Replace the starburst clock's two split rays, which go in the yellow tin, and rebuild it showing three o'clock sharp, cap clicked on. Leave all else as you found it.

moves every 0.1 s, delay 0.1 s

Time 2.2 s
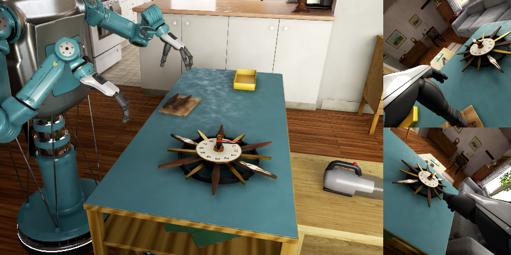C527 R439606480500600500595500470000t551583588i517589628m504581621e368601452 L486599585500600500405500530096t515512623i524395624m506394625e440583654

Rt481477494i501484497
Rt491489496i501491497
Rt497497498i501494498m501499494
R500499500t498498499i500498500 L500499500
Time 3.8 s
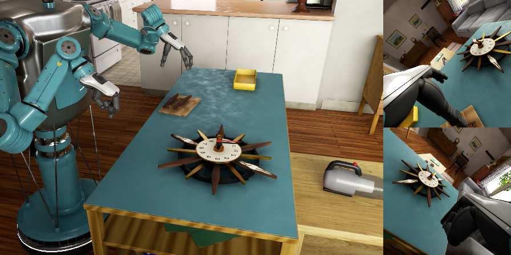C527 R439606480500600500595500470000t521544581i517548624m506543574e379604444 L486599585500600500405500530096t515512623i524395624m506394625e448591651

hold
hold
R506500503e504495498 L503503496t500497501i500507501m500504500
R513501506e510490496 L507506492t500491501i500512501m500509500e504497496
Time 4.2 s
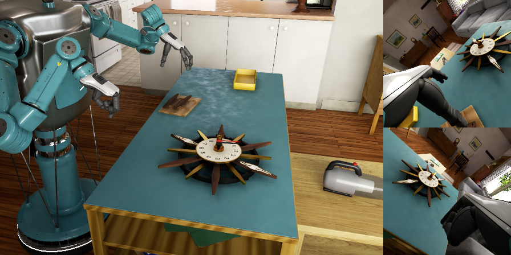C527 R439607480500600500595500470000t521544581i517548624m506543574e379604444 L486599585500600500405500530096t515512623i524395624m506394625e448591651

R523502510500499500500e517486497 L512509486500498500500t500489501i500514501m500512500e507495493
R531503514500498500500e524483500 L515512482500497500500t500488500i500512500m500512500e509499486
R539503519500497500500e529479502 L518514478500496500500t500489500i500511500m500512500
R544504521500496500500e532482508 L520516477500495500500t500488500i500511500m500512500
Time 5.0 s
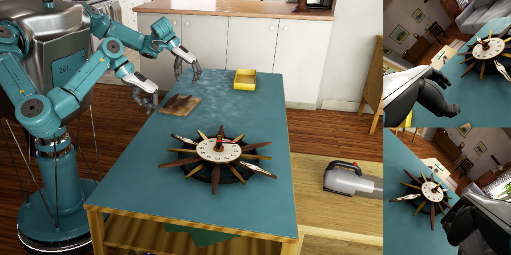C527 R468609493499600499597500477000t521544581i517548624m506543574e399593449 L498609570500600500402500522048t515485624i524422626m506422625e454593638

R522502511 L503503495t500498500m500503500
R515501508500499500500 Lt500497499i500503499m500504499
R508501504 Lt501482496i499509498m500509497
Lt500497500i500502500m500502500
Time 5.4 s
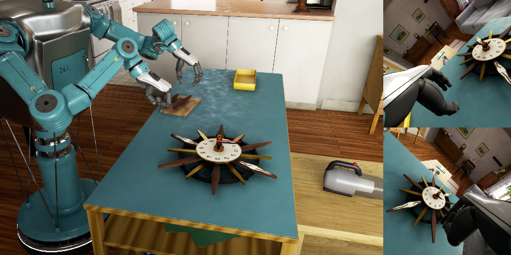C527 R477610497499600500598501478000t521544581i517548624m506543574e406592455 L499610568500600500403500522039t515480624i524427625m506426625e454594636

Lt500503501i500498501m501498501
Lt499509502
hold
B501497501
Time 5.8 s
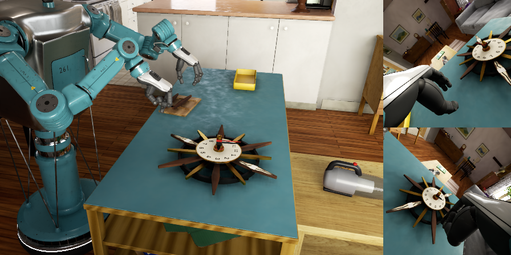C527 R477610498500600500598500478000t521544581i517548624m506543574e406592455 L499610568500600500402500522038t515480624i524427626m507426625e454594636

B505488503
B510476506
B514465508
B518455511
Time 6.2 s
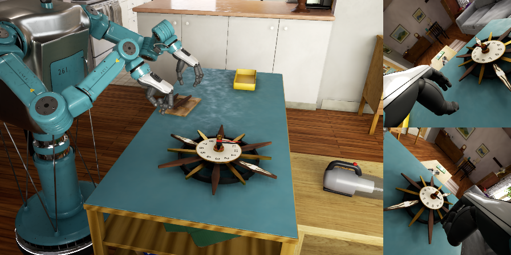C527 R478610492500600500598500479000t521544581i517548624m506543574e408592450 L500610562500600500402500521040t515481625i524426626m507425625e454594631

B521449513
B523445514
B523445513
B522447513
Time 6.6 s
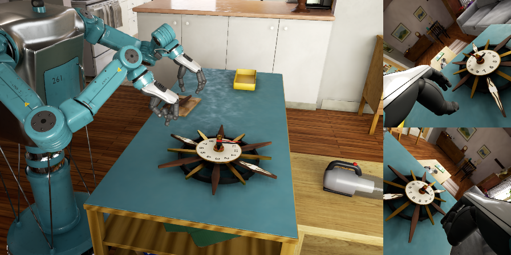C527 R483610472500600500599500483000t521544581i517548624m506543574e414592429 L502610543500600500401500517040t515481625i524426626m507425625e453594611

B520452512
B517460510
B512471507
B507482505
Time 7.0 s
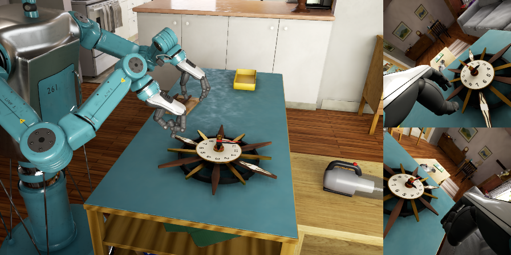C527 R489610454500600500599500487000t521544581i517548624m506543574e421592408 L505610526500600500401500514040t515481625i524426626m507425625e454594592

hold
hold
hold
hold
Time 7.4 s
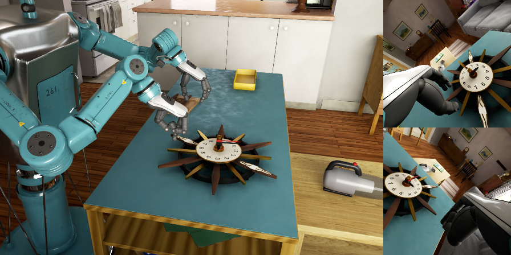C527 R489610452500600500599500487000t521544581i517548624m506543574e423592403 L505610524500600500401500513040t515481625i524426626m507425625e454594588

hold
hold
R501500501 Lt500498500i500502500m500501500
R504503505500499500500 Lt500494500i500506500m500505500
R510507510501497500500 L501500499
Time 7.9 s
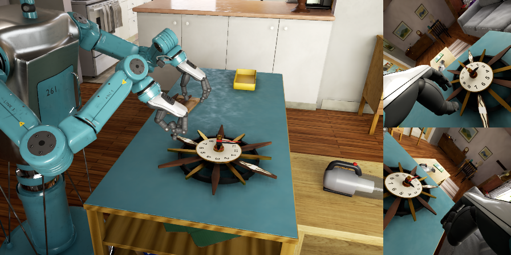C527 R489610452500600500599500487000t521544581i517548624m506543574e423592404 L505610524500600500401500513039t515480625i524426626m507425625e454594588

R518509518502490499500 L505503495500502500500t500495500m500505500
R525510525504482497500 L509506490500506500500t500495499i500504499
R531509532506470495500 L516508483499517500500t501484496i499508498m499507498
R534509536508460494500 L521508478498528500500t499500500i501500500m500501500
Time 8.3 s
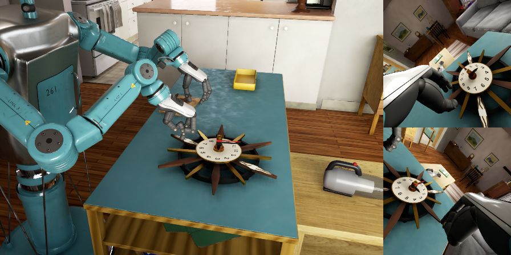C527 R496613459501600503600499502000t521544581i517548624m506543574e425592408 L507611522500600500401500517027t515474624i524432626m507431625e454594586

R533509534509458492500e510493512 L521507477497536500500t500503501i500498501
R529510529508459490500e513486511 L520505479497539499500
R525511524507463489500e515485516 L518504481496538499500i500498500
R521515519506470490500e514488521 L515504484497534499500
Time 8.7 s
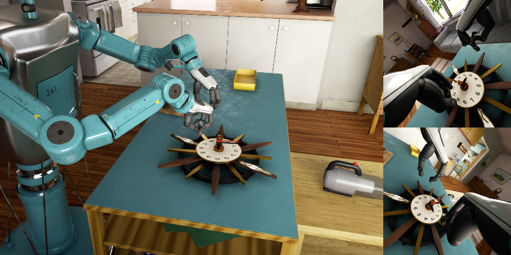C527 R510618474505599515582487556000t521544581i517548624m506543574e430589413 L515614513499600498420501560024t515472624i524433626m507433625e457592584

R518519516505474491500e514492529 L513505487497530498500t500501500
R516520514504476491500e514493539 L512505488497529498500
R511519511503483493500 L510506489498527498500
R506519507501490496500 L509507491498524498500
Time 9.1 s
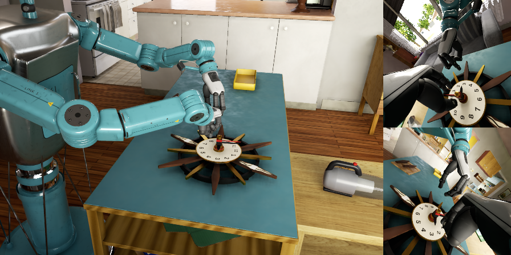C527 R518625481510596525551473582000t521544581i517548624m506543574e436585426 L521616507499600494455505589026t515474624i524432625m507432625e461588576

R504519503500493497500 L508508492498522498500
R503518503500494497500 L508507492499522498500
R501514502500496498500e507482530 L507509493499519498500
Re504488517 L505510495499514499500
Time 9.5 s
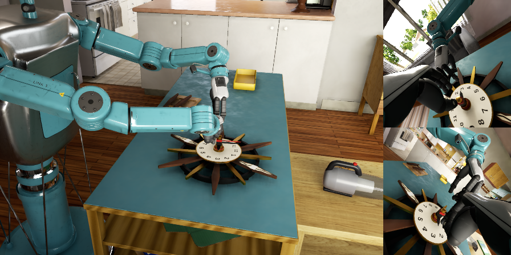C527 R520632484511595528539469587000t521544581i517548624m506543574e440581439 L524619503499600491488508599026t515474624i524432625m507432625e464583565

L504511497500510499500
L505511497500509499500
L504511496499510499500
L501508497500508499500e502472466
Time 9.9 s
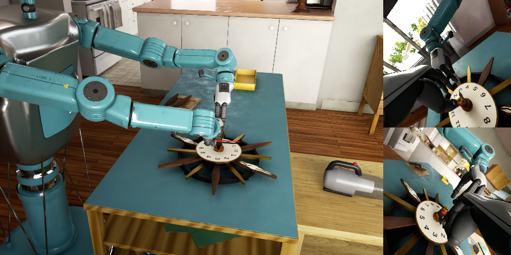C527 R520634484512595528537469588000t521544581i517548624m506543574e441578443 L527624501498600490506510599026t515474624i524432625m507432625e466577554

L499504499e500484482
hold
R500500501 L500501501500500500500
hold
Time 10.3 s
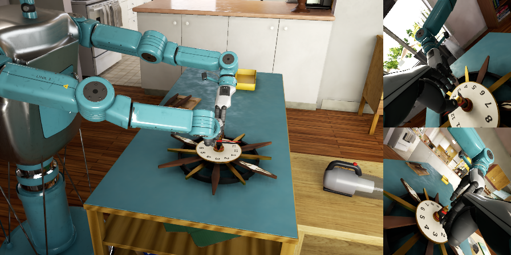C527 R520634484512595528537469588000t521544581i517548624m506543574e441578443 L527625500498599490513510599026t515474624i524432625m507432625e467570545

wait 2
Lm499500500
hold
Rm500501500
hold
Lm501500500
hold
Re499503496
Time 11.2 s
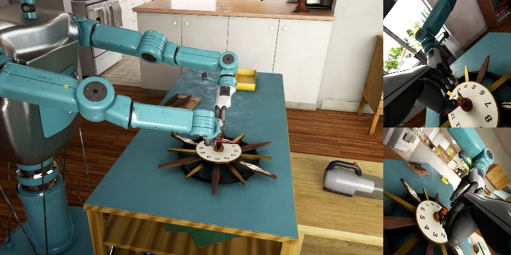C527 R520634484512595528537469588000t521544581i517548624m506544574e441578443 L527626500498599490513510599026t515474624i524432625m506433625e467570545

Rm500500501
R500500500m500499501 Lm500499500
Re499503497
L501500500
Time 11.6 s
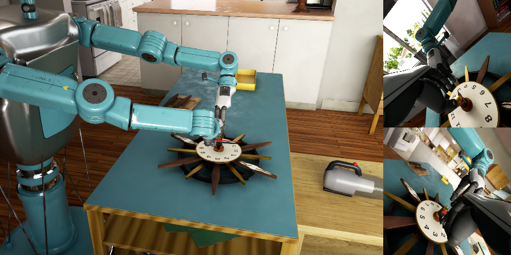C527 R520634484512595528537469588000t521544581i517548624m506543575e440579442 L527626500498599490513510599026t515474624i524432625m506433625e467570545

Re499504495 Lm500499501
hold
Rm499500499
Re499504495 Le501503502
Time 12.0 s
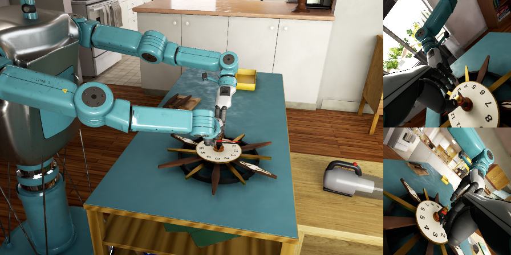C527 R520634484512595528537469588000t521544581i517548624m506543575e440580440 L527626500498599490513510599027t515474624i524432625m506432626e467570545

Rm500501499 Le501509507
Lm500500499
Le500507506
hold
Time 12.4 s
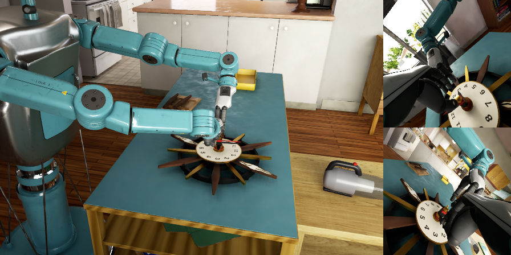C527 R520634484512595528537470588000t521544581i517548624m506544574e440582439 L527626500498599490513510599026t515474624i524432625m506432625e467572547

R500500500m500500501 Le501505504
hold
L500501500
hold
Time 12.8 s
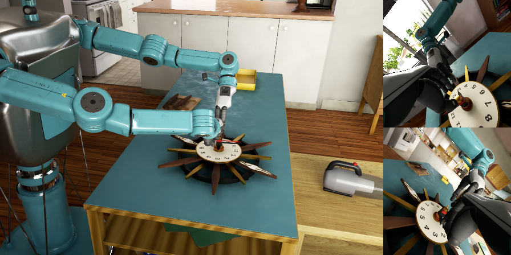C527 R520634484512595528537470588000t521544581i517548624m506544574e440583438 L527626500498599490513510599026t515474624i524432625m506432625e467574548

hold
hold
Lm500500501
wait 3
Le500505505
R500499500 L500499500e501509508
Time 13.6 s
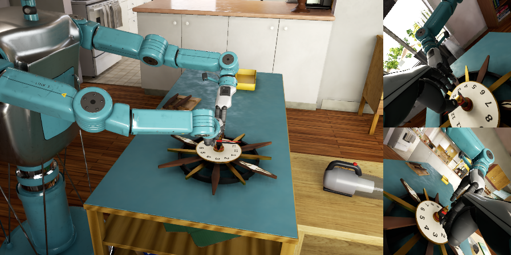C527 R520634484512595528537469588000t521544581i517548624m506544574e440583438 L527626500498599490513510599026t515474624i524432625m506433626e467574548

Re500510489 Lm500499500e502512510
Re500512487 Le502514511
R500499500e501514485 Le503517512
Re502515484 L500499500e504519512
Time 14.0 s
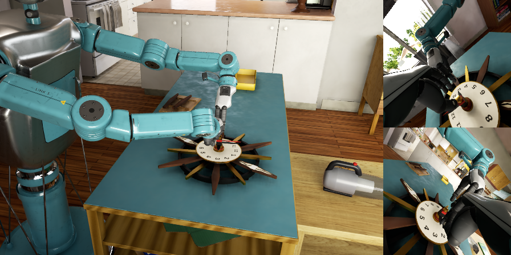C527 R520634484512595528538470588000t521544581i517548624m506544574e440587433 L527625500498599490513510599026t515474624i524432625m506433626e468579552

Re503516483 L500499500e505520512
Rm500499500e504517483 Le506521512
R500499500e504518483 Lm500499499e507521511
Re505518484 Le508521510
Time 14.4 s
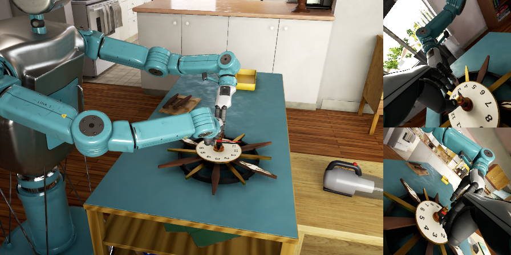C527 R520634484512595528538470588000t521544581i517548624m506543574e441594426 L527625500498599490513510599026t515474624i524432625m506432626e471587557

Re506517484 Le508521510
Rm500501500e507517485 Le509521509
R500499500e508517486 Lm500500501e509520507
Re508516487 Le509520506
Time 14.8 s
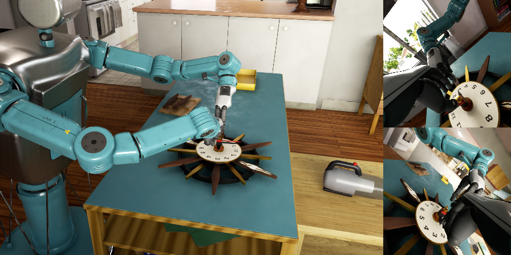C527 R520634484512595528538470588000t521544581i517548624m506543574e444601420 L527625500499599490513510599027t515474624i524432625m506432625e474596561

Re508516488 Le510519505
Re509516489 L500500500500500500500e510518505
R500500500e509515490 Le510518504
R500500500e509514491 Le510517503
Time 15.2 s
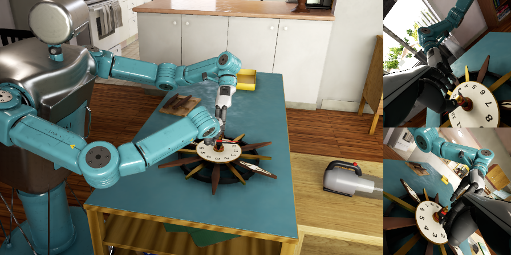C527 R520634484512595528538470588000t521544581i517548624m506544574e447608414 L527625500499599490513510599026t515474624i524432625m506432625e478604563

Re508513492 L500500500e509515503
Re507512493 Le508513502
R500501500e507510495 L500501500e507511501
Re506509496 Le506510501
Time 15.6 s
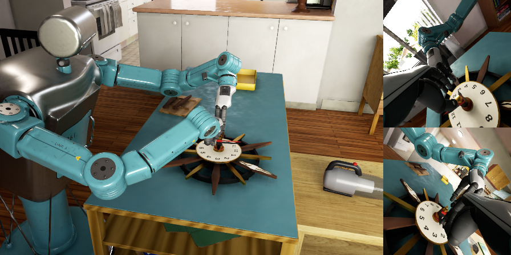C527 R520634484512595528538469588000t521544581i517548624m506544574e451614411 L527625500499599490513510599026t515474624i524432625m506432625e482611565

Re505508496 L500501500e505508500
L500501500e504506500
R500501500 L500501500e503504500
hold
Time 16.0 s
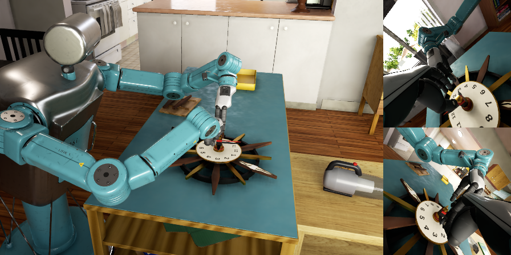C527 R520634484512595528537470588000t521544581i517548624m506544574e453617409 L527625500499599490513510599026t515474624i524432625m506432626e485614565

hold
hold
hold
R501502500
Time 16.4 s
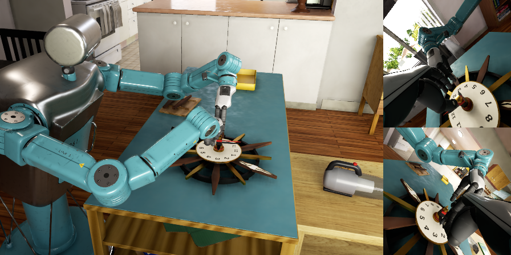C527 R520634484512595528537470588000t521544581i517548624m506544574e453617409 L527625500499599490513510599026t515474624i524432625m506432626e485615565

R501506500 L500504500500501500500
R502510500501499500500 L501507499
R502513500 L501509499500501500500
R501514500 L500509500
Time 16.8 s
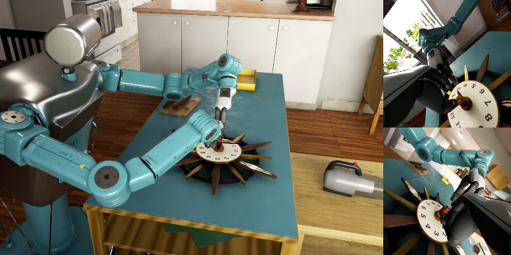C527 R521637484511595529537469588000t521544581i517548624m506544574e453619409 L527627500499599490514510598026t515474624i524432625m506432626e485615565

R500513500
R500512500 L500502500
hold
hold
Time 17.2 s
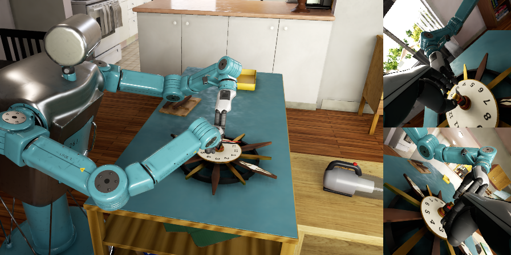C527 R521642484511595529537469588000t521544581i517548624m506544574e452622410 L527629500499599490514510598026t515474624i524432625m506432626e485617565

R500500500 L500500500
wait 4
R501503501499500499500
R501505501
R500506501
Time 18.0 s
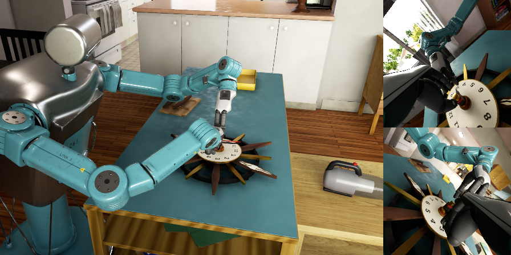C527 R521642484512595528536469588000t521544581i517548624m506544574e452622410 L527629500499599490514510598026t515474624i524432625m506432626e485617565

R500506500
R500506500
R500506500
R500506500
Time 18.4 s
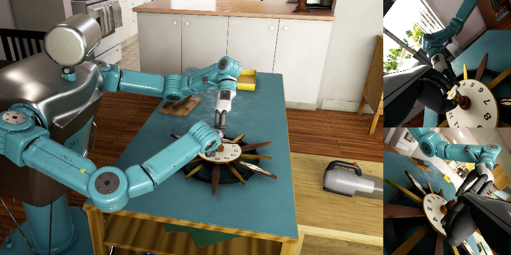C527 R521645484512595528536469588000t521544581i517548624m506544574e452623410 L527629500499599490514510598026t515474624i524432625m506432626e485617565

R500506500
R500506500
R500508500i500501500
R500500500500500500500
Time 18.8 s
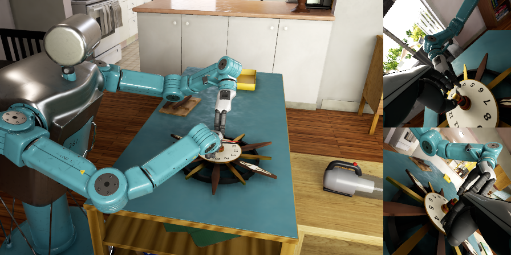C527 R521646484513595529536469588000t521544581i517547624m506544574e451624410 L527629500499599490514510598026t515474624i524432625m506432626e485617565

hold
hold
R500500500
Ri499503501
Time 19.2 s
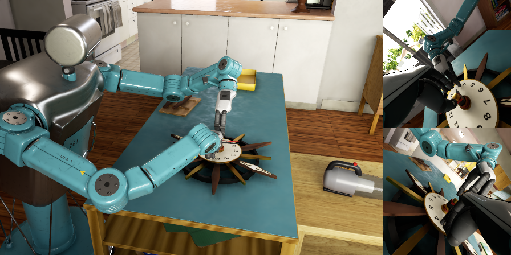C527 R521646484513595529536469588000t521544580i518546624m506544574e451624410 L527629500499599490514510598026t515474624i524432625m506432626e485617565

hold
hold
R500502500i499503501 L500502500
R500503500i499503501 L500504500
R500504500 L500508501
